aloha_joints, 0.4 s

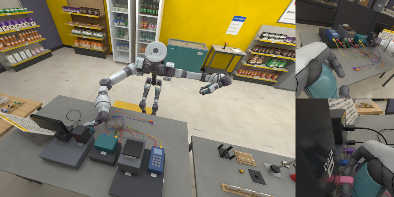R joints 111 40 -80 69 30 -87 141, 1007 -446 24, 56 -8 -82, -14 -99 0, 5, tips 22 40 133, 29 74 137, 9 56 77. L joints 150 108 -87 107 140 -84 11, 442 520 346, -21 -74 -64, -97 26 1, 10, tips 24 -37 133, 26 -80 135, 9 -54 93. Torso joints 293. Base. Camera 1440 126 1013, -74 -9 -67, -20 98 9
[2.623, 1.892, -1.523, 1.860, 2.438, -1.466, 0.193, 0.08, 0.024, -0.037, 0.133, 0.026, -0.080, 0.135, 0.009, -0.054, 0.093, 1.938, 0.691, -1.396, 1.198, 0.530, -1.523, 2.460, 0.04, 0.022, 0.040, 0.133, 0.029, 0.074, 0.137, 0.009, 0.056, 0.077, 0.293, 0.000, 0.000, 0.000]

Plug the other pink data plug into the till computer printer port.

[2.621, 1.894, -1.525, 1.862, 2.437, -1.464, 0.191, 0.08, 0.024, -0.036, 0.133, 0.026, -0.080, 0.136, 0.009, -0.054, 0.093, 1.962, 0.722, -1.400, 1.262, 0.549, -1.564, 2.461, 0.10, 0.024, 0.036, 0.133, 0.026, 0.081, 0.136, 0.009, 0.054, 0.089, 0.294, 0.000, 0.000, 0.000]
